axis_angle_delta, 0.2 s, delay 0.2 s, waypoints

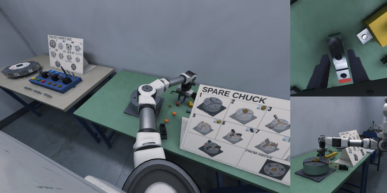R 874 -54 36, 0 0 -100, -42 -91 0, 32. Base. Camera 247 29 614, 67 25 -70, 35 -94 0

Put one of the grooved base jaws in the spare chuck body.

position: 0.0 0.0 0.6; rotation: -0.06 -0.16 -0.98 0.3; gripper: 0.0
base: 0.0 0.0 0.0
